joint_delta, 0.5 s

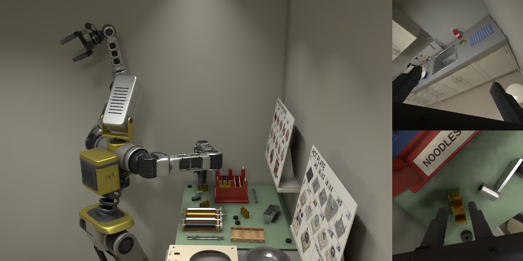R joints 87 26 -94 86 -92 84 133, 485 -98 905, -1 0 -100, -96 -28 1, 34. L joints 150 -9 11 43 15 104 119, -21 277 1624, -78 47 -42, 59 31 -75, 110. Torso joints 408. Base. Camera -906 -1544 1806, 65 70 -29, 73 -68 -1

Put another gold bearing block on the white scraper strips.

R481498491495484481500500 B500500500
